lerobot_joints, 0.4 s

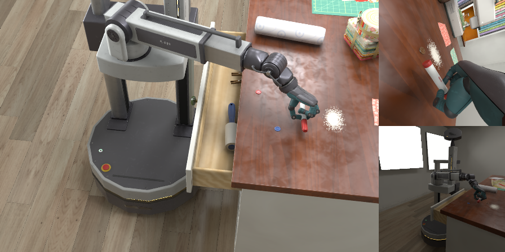R joints -67 96 122 -3 -49 -36, 356 676 941, 47 7 -88, -8 100 3, 0, tips 18 34 104, 19 61 104, 7 33 78, -8 29 71, -17 31 62. Torso joints 559. Camera 1478 456 2259, -62 -10 -78, -14 99 -2
{"j1.pos": -66.9, "j2.pos": 95.9, "j3.pos": 122.2, "j4.pos": -3.3, "j5.pos": -49.0, "j6.pos": -36.0, "grip.pos": 0, "thumb_x.pos": 18.3, "thumb_y.pos": 33.6, "thumb_z.pos": 103.6, "index_x.pos": 19.0, "index_y.pos": 61.1, "index_z.pos": 104.5, "middle_x.pos": 6.8, "middle_y.pos": 32.8, "middle_z.pos": 77.9, "ring_x.pos": -8.2, "ring_y.pos": 29.3, "ring_z.pos": 70.5, "little_x.pos": -17.0, "little_y.pos": 30.8, "little_z.pos": 62.3, "t1.pos": 559.4}

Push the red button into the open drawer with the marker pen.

{"j1.pos": -64.1, "j2.pos": 96.3, "j3.pos": 90.6, "j4.pos": 23.5, "j5.pos": -51.5, "j6.pos": -74.2, "grip.pos": 0, "thumb_x.pos": 18.1, "thumb_y.pos": 37.7, "thumb_z.pos": 101.7, "index_x.pos": 19.4, "index_y.pos": 54.0, "index_z.pos": 100.5, "middle_x.pos": 6.8, "middle_y.pos": 31.9, "middle_z.pos": 71.6, "ring_x.pos": -8.0, "ring_y.pos": 29.0, "ring_z.pos": 64.4, "little_x.pos": -16.9, "little_y.pos": 30.7, "little_z.pos": 58.3, "t1.pos": 559.4}
